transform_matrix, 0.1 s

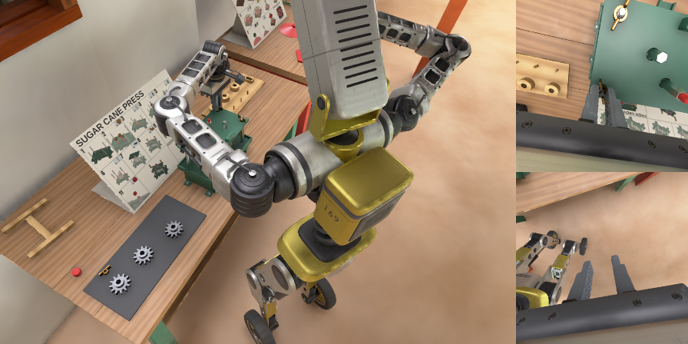R 331 -320 308, 0 0 -100, 43 -90 0, 30. L 533 41 199, 0 0 -100, -45 89 0, 11. Base. Camera -267 455 975, 49 -38 -79, -56 -83 5
right matrix: 0.901 0.435 0.005 0.331 0.435 -0.901 -0.002 -0.320 0.003 0.004 -1.000 0.308; gripper: 0.030
left matrix: -0.892 -0.452 0.002 0.533 -0.452 0.892 -0.002 0.041 -0.001 -0.003 -1.000 0.199; gripper: 0.011
base: 0.000 0.000 0.000

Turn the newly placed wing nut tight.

right matrix: 0.901 0.435 0.005 0.331 0.435 -0.901 -0.002 -0.320 0.003 0.004 -1.000 0.307
left gripper: 0.020
